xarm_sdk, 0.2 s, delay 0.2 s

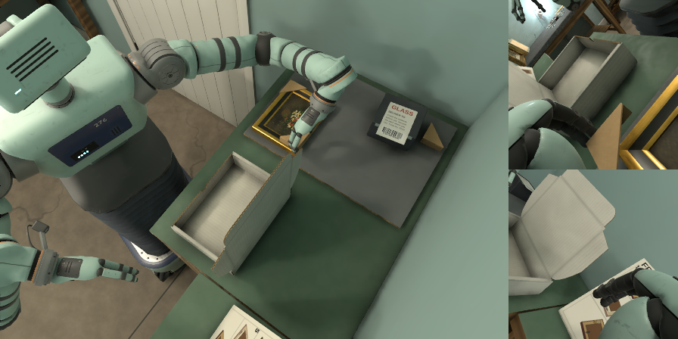R 443 -125 176, 24 24 -94, 66 67 34, 81, tips 13 -10 103, 18 89 104, 3 90 105. L 419 427 73, 1 1 -100, -15 99 1, 55, tips 13 -6 104, 18 -74 105, 3 -74 105. Base. Camera 752 43 925, -37 24 -90, 63 77 -5
right.set_servo_cartesian([443.1, -124.6, 176.1, 160.1, 0.0, 135.2])
right.set_gripper_position(850)
right.move_thumb(12.7, -10.4, 103.3)
right.move_index(17.8, 89.0, 104.3)
right.move_middle(3.4, 89.7, 105.3)
left.set_servo_cartesian([419.1, 426.8, 73.5, 179.7, 0.5, -171.3])
left.set_gripper_position(584)
left.move_thumb(12.9, -5.8, 104.4)
left.move_index(17.7, -73.8, 105.2)
left.move_middle(3.4, -73.8, 105.4)
base.move(0.0, 0.0, 0.0)

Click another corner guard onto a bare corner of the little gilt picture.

right.set_servo_cartesian([443.7, -124.4, 176.3, 160.1, 0.1, 135.1])
right.move_thumb(12.6, -10.3, 103.3)
right.move_middle(3.4, 89.6, 105.3)
left.set_servo_cartesian([415.8, 423.9, 67.7, 180.0, 0.1, -172.1])
left.set_gripper_position(428)
left.move_thumb(13.1, -8.0, 104.5)
left.move_index(17.7, -71.3, 105.2)
left.move_middle(3.4, -73.4, 105.3)
